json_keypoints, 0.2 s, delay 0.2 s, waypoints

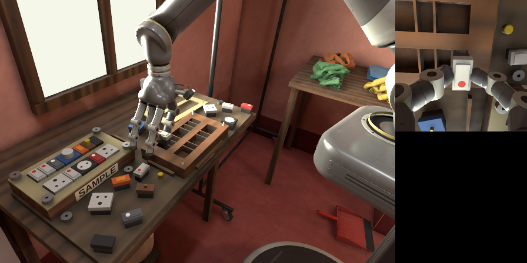R 542 286 112, -10 1 -100, -28 96 4, 18, tips 0 -21 175, 30 96 176, 0 21 177, -30 96 176. Camera 4 662 566, 59 -57 -57, -66 -75 7
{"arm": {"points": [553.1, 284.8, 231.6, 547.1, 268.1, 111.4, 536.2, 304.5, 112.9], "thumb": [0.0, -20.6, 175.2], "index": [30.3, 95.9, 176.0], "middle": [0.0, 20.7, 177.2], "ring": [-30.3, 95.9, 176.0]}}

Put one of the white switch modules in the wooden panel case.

{"arm": {"points": [553.3, 284.6, 222.4, 545.2, 274.4, 102.6, 538.7, 296.9, 103.4], "thumb": [0.0, -3.2, 167.9], "index": [30.3, 94.7, 176.7], "middle": [0.0, -6.8, 165.2], "ring": [-30.3, 94.7, 176.7]}}
